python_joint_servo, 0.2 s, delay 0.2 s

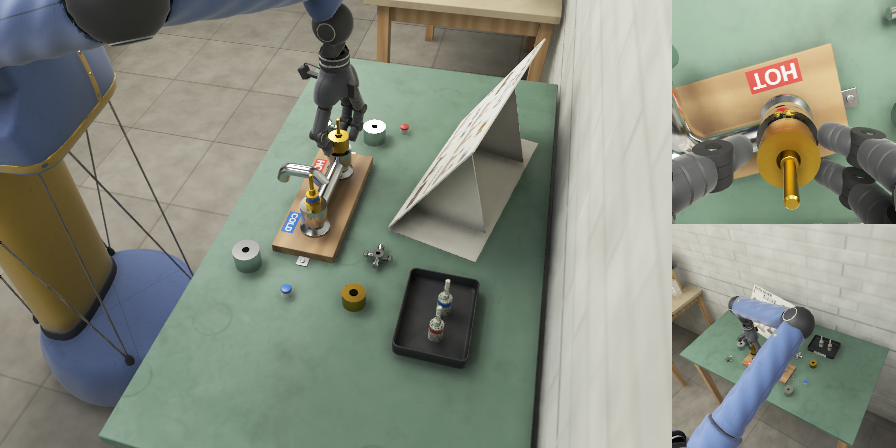R joints 113 18 -114 100 -69 18 106, 757 3 115, 0 0 -100, 42 91 0, 46, tips 0 -35 176, 15 34 178, -15 33 178. Torso joints 649. Base. Camera 977 -978 894, -16 68 -72, 98 20 -3
arm.servo_j([1.970, 0.308, -1.996, 1.749, -1.209, 0.314, 1.848])
arm.gripper.move(0.046)
arm.move_thumb(0.000, -0.035, 0.176)
arm.move_index(0.015, 0.034, 0.178)
arm.move_middle(-0.015, 0.033, 0.178)
torso.move(0.649)
base.move(0.000, 0.000, 0.000)

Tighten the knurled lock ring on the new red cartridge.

arm.servo_j([2.008, 0.291, -2.053, 1.753, -1.151, 0.338, 1.140])
arm.gripper.move(0.047)
arm.move_thumb(0.000, -0.035, 0.177)
arm.move_middle(-0.015, 0.034, 0.178)
